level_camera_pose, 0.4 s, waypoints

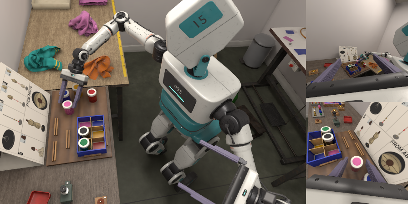R -344 959 687, -23 70 -67, -94 0 33, 70. L 184 618 249, -85 7 52, 45 -40 80, 128. Base. Camera 1042, 8 79 60, 99 -10 0
R414740422477570433406500533070 L546655312415507552545460580128 B500500500

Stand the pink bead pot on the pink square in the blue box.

R414740422477570433406500533044
